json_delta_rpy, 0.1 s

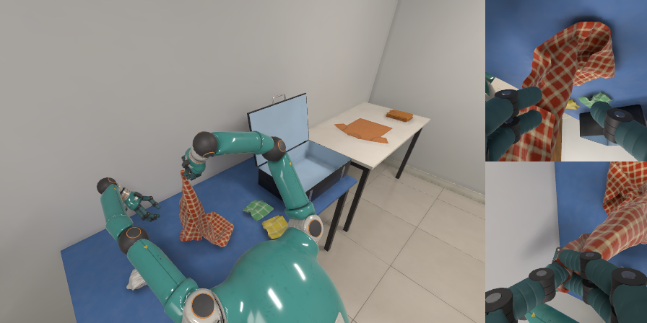R 440 40 503, 64 0 -77, -77 -1 -64, 0, tips 0 -6 145, 12 2 146, -12 4 147. L 617 153 230, -35 -57 -74, 84 -54 2, 42, tips 0 30 145, 12 -29 146, -12 -29 146. Base. Camera -222 329 1011, 64 -53 -56, -65 -76 -1

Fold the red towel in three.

{"left": {"position": {"x": -2.0, "y": -4.7, "z": 0.7}, "rotation": {"roll": 1.6, "pitch": -1.4, "yaw": -2.9}, "grip": 0.26, "thumb": {"thumb_x": 0.0, "thumb_y": -6.2, "thumb_z": -1.2}, "index": {"index_x": 0.0, "index_y": 3.9, "index_z": -1.2}, "middle": {"middle_x": 0.0, "middle_y": 3.7, "middle_z": -1.2}}}
